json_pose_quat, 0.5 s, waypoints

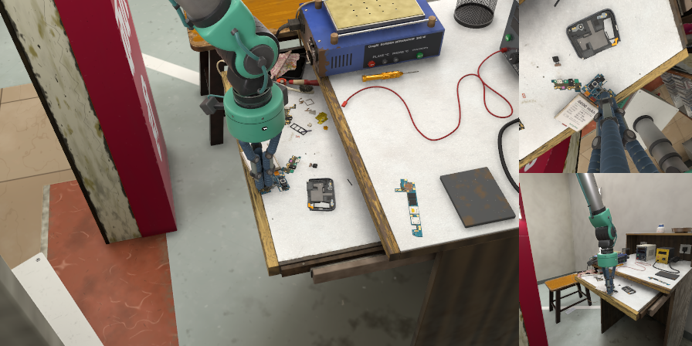R 275 627 19, 8 -3 -100, 94 -32 8, 5. Camera 883 212 904, -54 36 -76, 62 79 -6
{"arm": {"position": [0.275, 0.627, 0.019], "rotation": [0.033, 0.812, 0.583, 0.023], "gripper": 0.005}}

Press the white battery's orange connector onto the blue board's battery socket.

{"arm": {"position": [0.275, 0.626, 0.010], "rotation": [0.033, 0.812, 0.582, 0.023], "gripper": 0.007}}
